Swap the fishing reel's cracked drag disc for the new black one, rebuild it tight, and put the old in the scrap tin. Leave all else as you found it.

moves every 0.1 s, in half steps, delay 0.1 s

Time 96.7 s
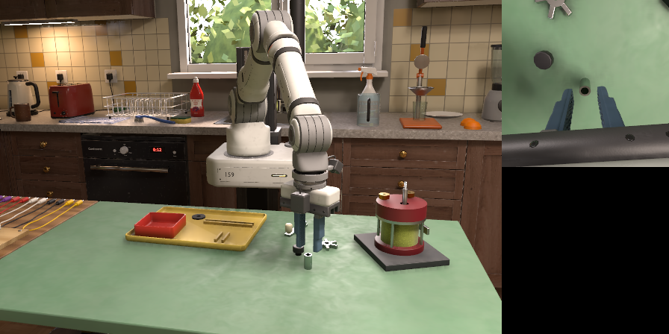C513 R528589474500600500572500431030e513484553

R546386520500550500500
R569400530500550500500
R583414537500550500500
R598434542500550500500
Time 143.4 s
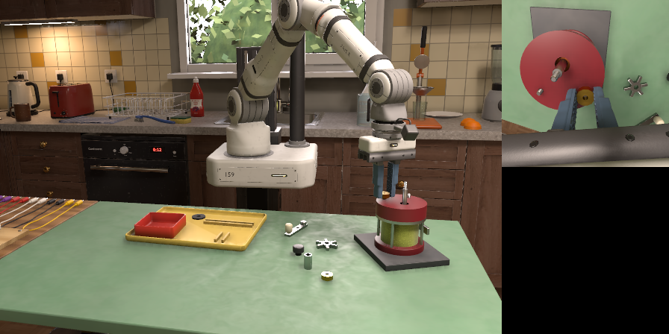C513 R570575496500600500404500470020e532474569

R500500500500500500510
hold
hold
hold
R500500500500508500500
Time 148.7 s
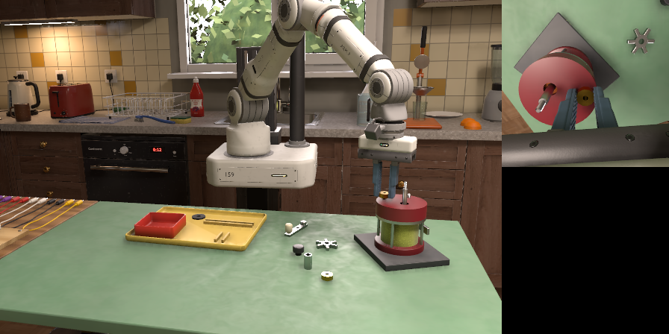C513 R570575496500600500407500536020e532474569

hold
hold
hold
R500476500
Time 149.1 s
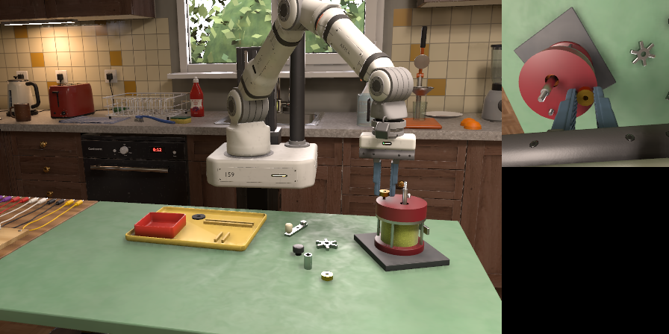C513 R570574496500600500405500531020e532474569

R499458498500504500500
R489460483497516499500
R475482464500532500500
R459504436500554500500
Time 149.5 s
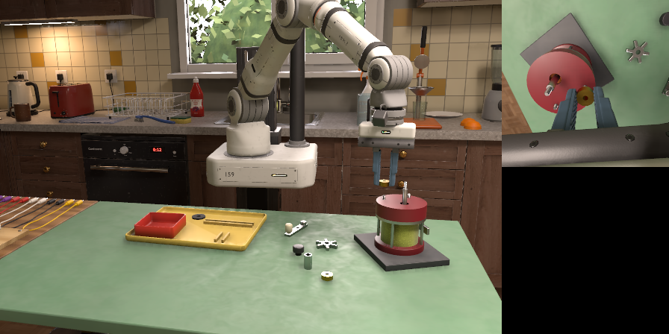C513 R568568493500600500409500541020e530473569

R447522417500572500500
R442540409500584500500
R443556411500586500500
R449574421498586501500
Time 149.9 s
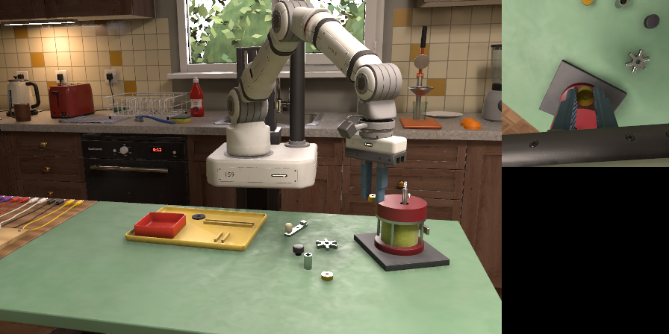C513 R557575475501600501444500583020e526485557

R456588435498586501500
R469600456498584501500
R482604471498576501500
R492588488498550501500
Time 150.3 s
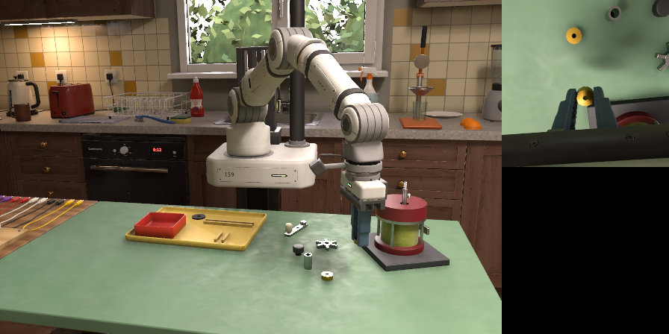C513 R550594465500600500498500600020e525501547

R498566497
R498542501
R500528500
R501514502
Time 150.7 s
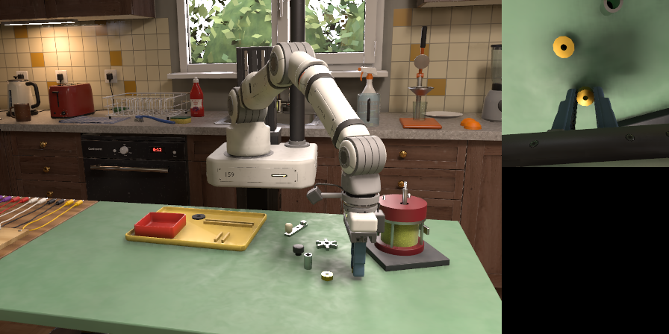C513 R550605464500600500507500600020e525506545

hold
hold
R501504502502500499510
hold
hold
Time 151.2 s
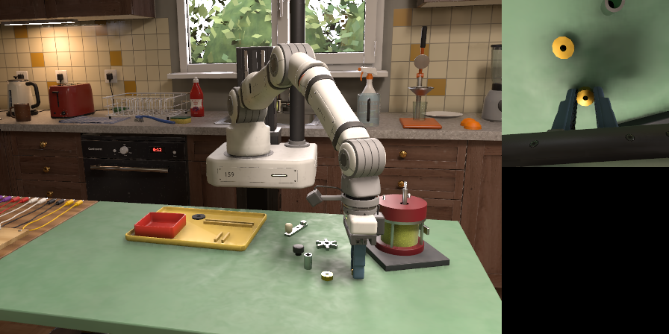C513 R550605464500600500508500600022e525507544

hold
hold
hold
hold
R500488500
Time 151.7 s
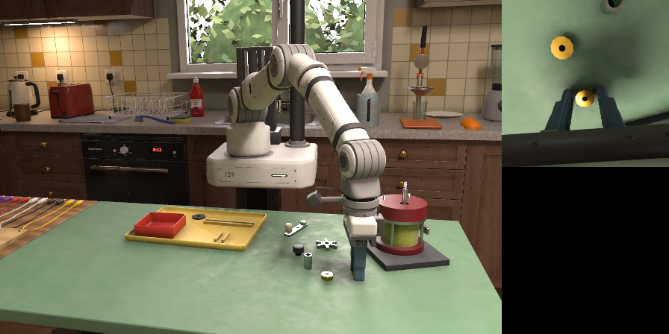C513 R550605464500600500507500600030e525507544

R500468500500504500540
R501430502500526500540
R505394504500550500540
R511372510498564501540
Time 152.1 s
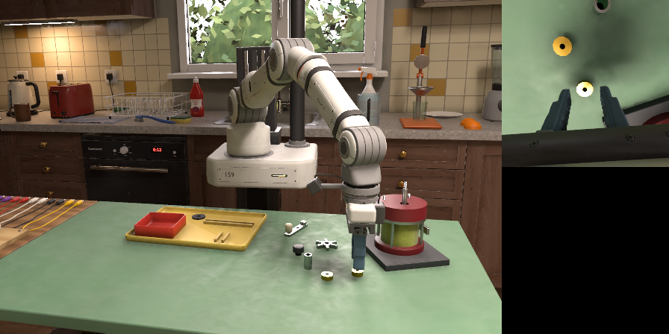C513 R550593465500600500524500597045e524500547

R517370515500568500540
R526376526500570500540
R537384536500570500540
R555402553501568502538
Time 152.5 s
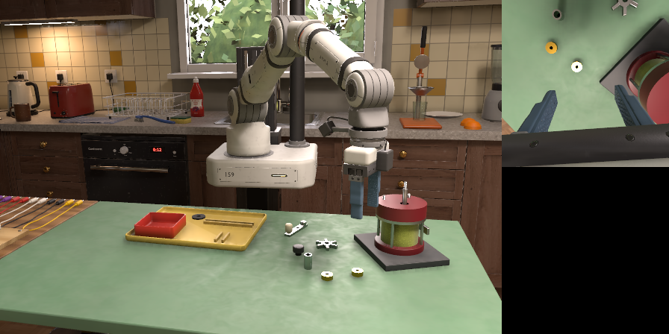C513 R555568470500600499567500574081e525487555

R569426567501566502500
R581464579500566500500
R586494583500566500500
R575516573502556499500
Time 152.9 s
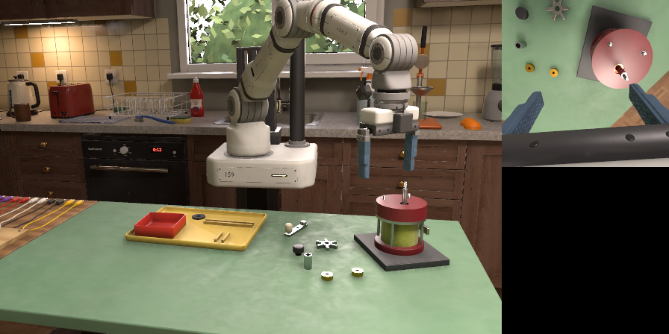C513 R571558484500600499593500536110e531477565

R556524554502544499500
R528518529502526499500
hold
R500502500500500500500
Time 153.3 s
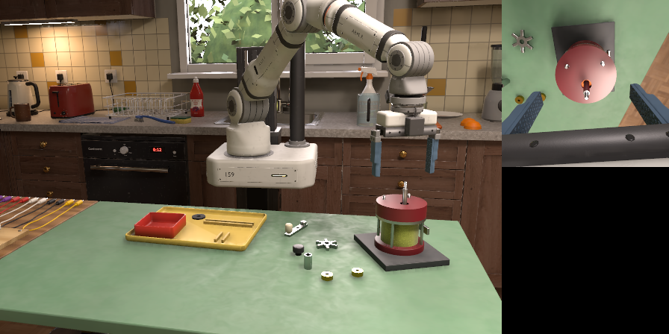C513 R578562492500600500599500516110e534475569

hold
R500500500
R501502502
R501520502
R501542502
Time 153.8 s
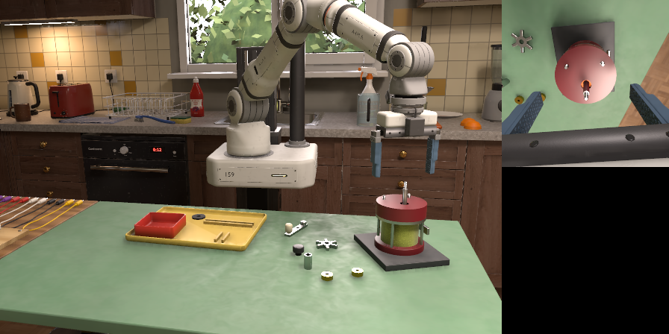C513 R578562492500600500599500517110e535476568

R500560500
R498566501
R498562501
R500552500
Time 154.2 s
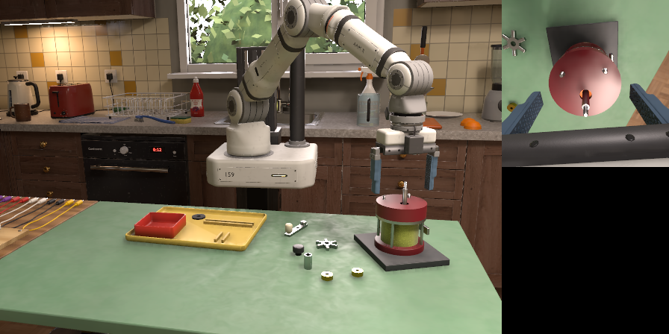C513 R578574492500600500599500517110e536480565

R500536500
R500522500
R500508500
hold
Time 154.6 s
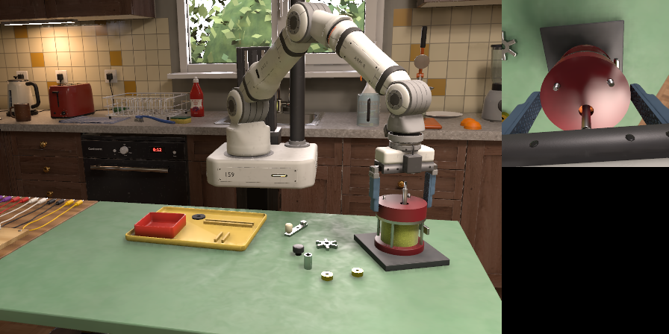C513 R578581492500600500599500517110e537482564

hold
R500500500500500500460
R500500500500500500460
R500500500500500500460
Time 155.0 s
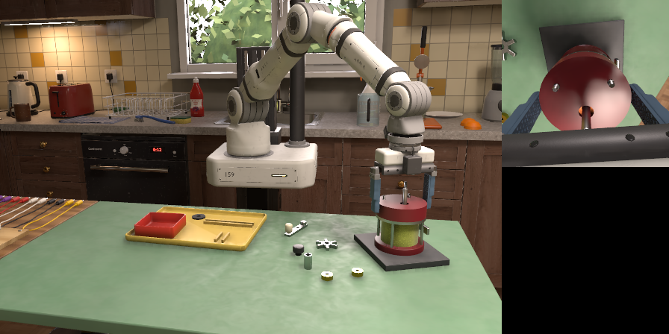C513 R578581492500600500599500517104e537482564

R500498500500500500490
R500498500500500500490
R500498500500500500490
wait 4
R499482503
R500460500
R500432500
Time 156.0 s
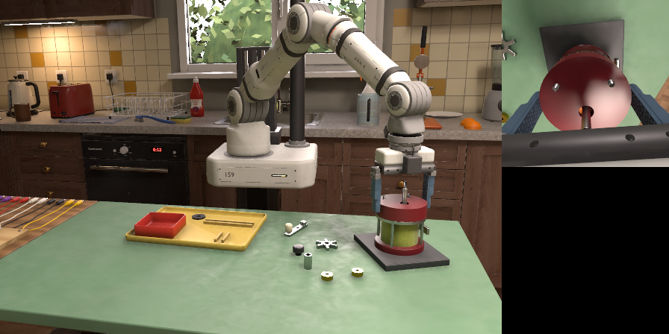C513 R578579492500600500599500517103e537480565

R500416500
R500408500
R497410499
R486432493
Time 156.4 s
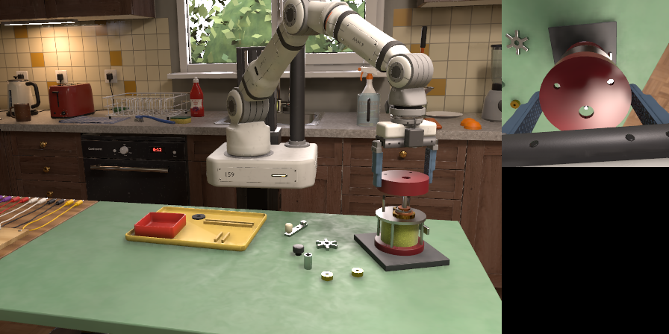C513 R578563492500600500599500517103e534475569

R469460484
R440490469
R414506455
R396524448
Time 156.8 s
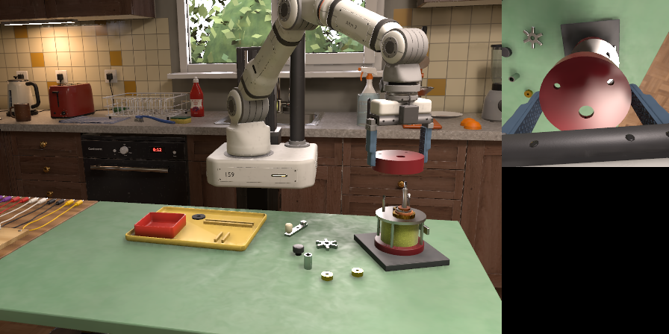C513 R572555489500600500599500517103e531473568

R392534446
R394542446
R394546446
R396552445
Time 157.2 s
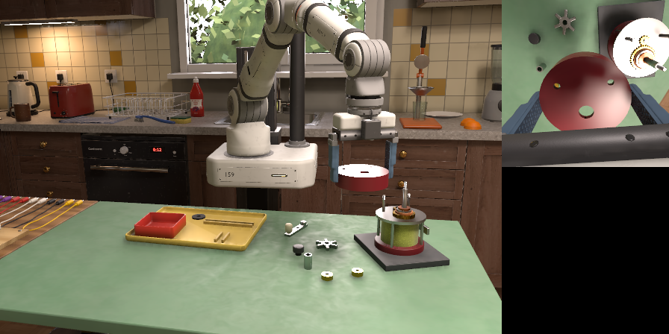C513 R548563477500600500599500517103e520478560

R397554447
R401560449
R402564451
R406572453
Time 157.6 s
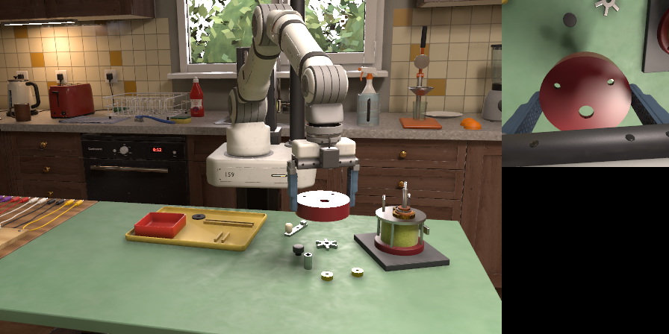C513 R528575466500600500599500517103e511487551

R413576456
R431584466
R449586476
R473578487
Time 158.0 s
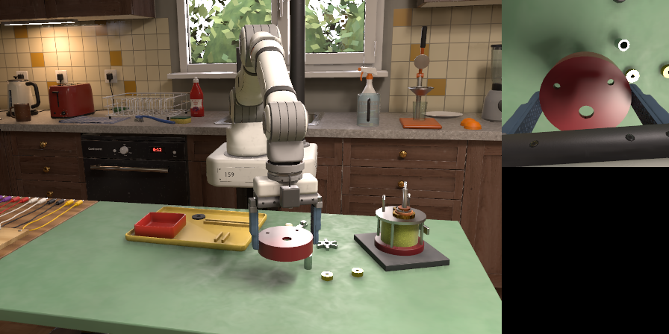C513 R511591458500600500599500517103e504500543

R490562495
R500542500
R503526501
R501512502
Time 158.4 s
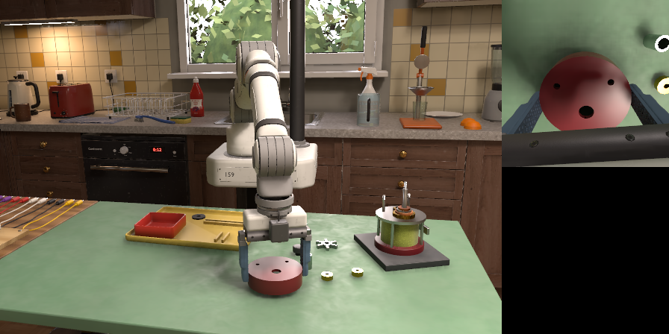C513 R509603456500600500599500517103e503506541

R501504502
hold
hold
R501504502500500500510
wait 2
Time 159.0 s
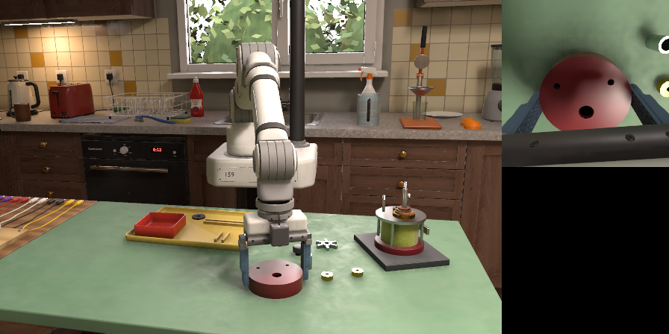C513 R509603457500600500599500517107e503506541

hold
R500498500
hold
hold
hold
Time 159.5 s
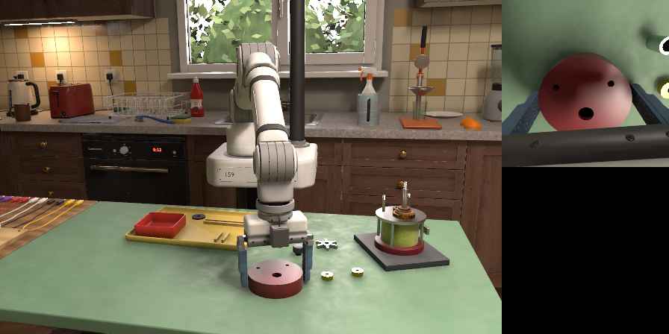C513 R509604457500600500599500517110e504506540

R500476500
R503452501
R510418505
R524398511
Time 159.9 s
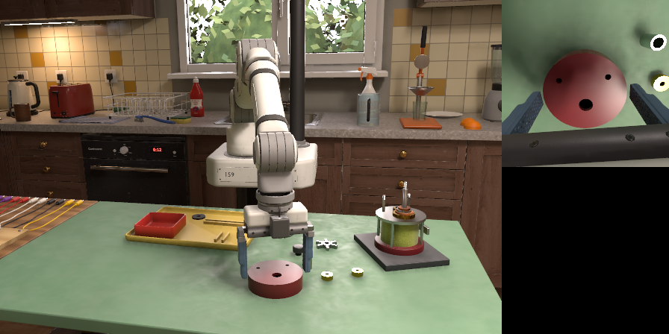C513 R510595457500600500599500517110e504501542

R543390520
R564398530502500499460
R581414538502500499460
R592426543500500500460
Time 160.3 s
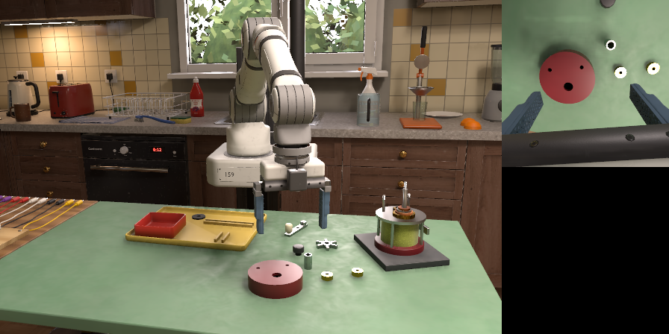C513 R522575462500600500599500517108e509488550

R601438547500500500460
R605446549500500500460
R608458550500500500460
R611464550500500500460
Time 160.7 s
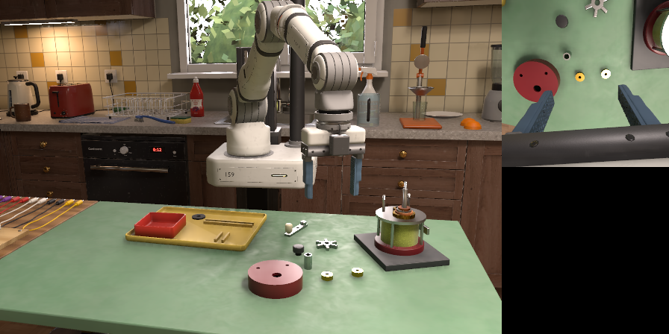C513 R543564472500600499599500517072e518479558

R614474553502500499463
R614480553
R612490552
R608496550
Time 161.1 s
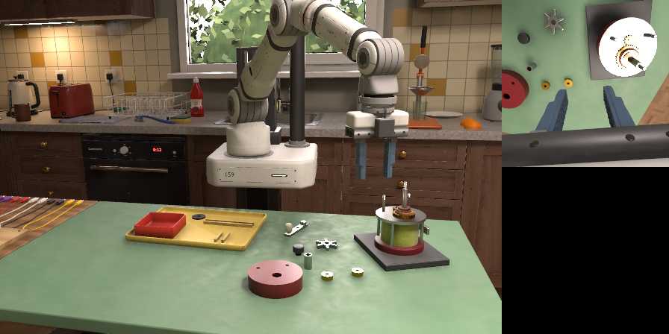C513 R566560482500600500599500517036e529477564

R587508539
R558516527
R526514512
hold
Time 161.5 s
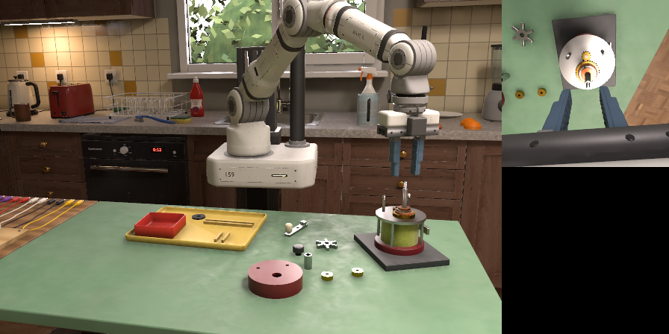C513 R579562488500600500599500517035e535478566

hold
hold
hold
R500530500
R501558502
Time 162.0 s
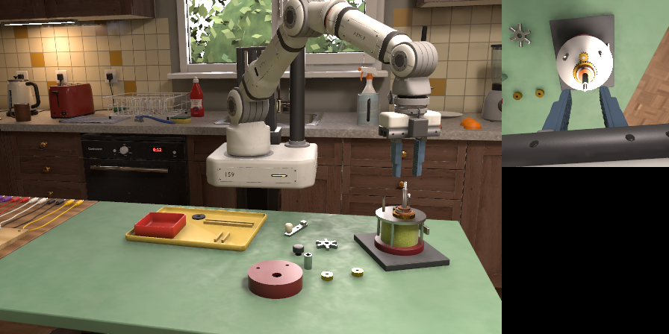C513 R579563488500600500599500517035e535478566

R501576502
R498570501
R498552501
R498532501
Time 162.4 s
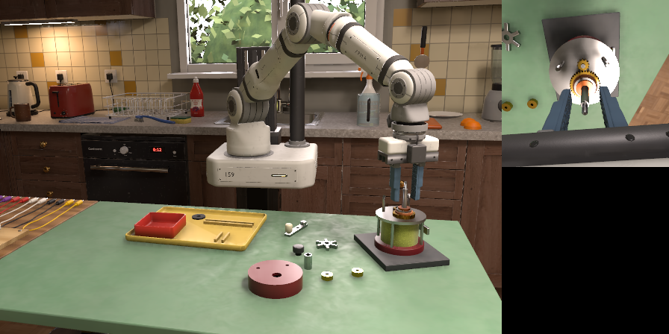C513 R579577488500600500599500517035e537483563

R500514500
R500506500
hold
hold
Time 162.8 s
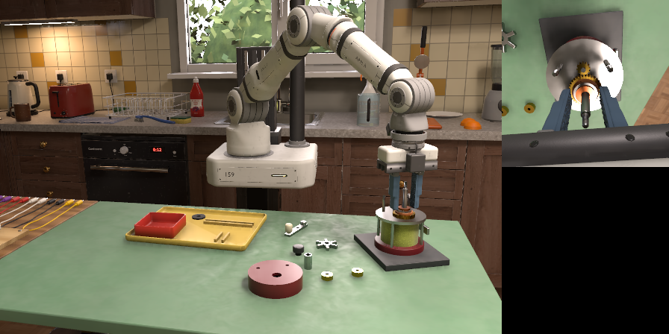C513 R579579488500600500599500517035e537484563

R500498500500500500465
hold
hold
hold
hold
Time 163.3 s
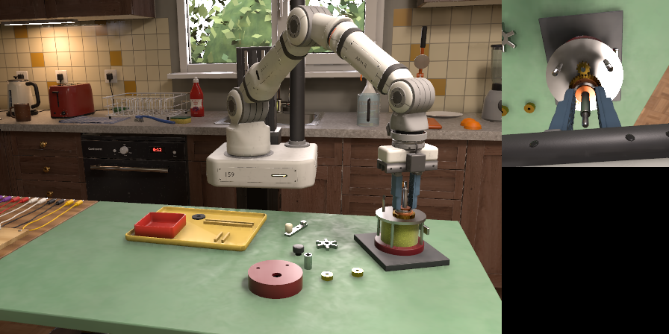C513 R579579488500600500599500517024e537484563

hold
R501486502
R500468500
R500444500
R500430500
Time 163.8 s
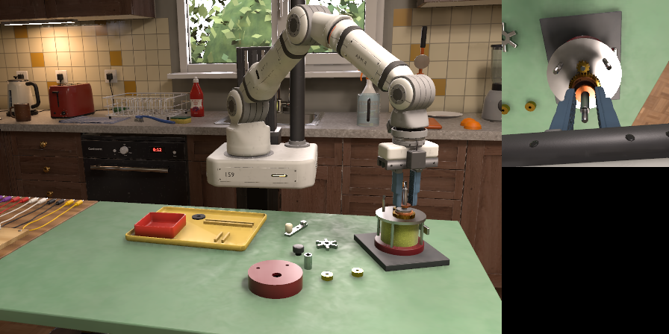C513 R579575488500600500599500517024e537482564

R500422500
R498424501
R490444499
R477468493
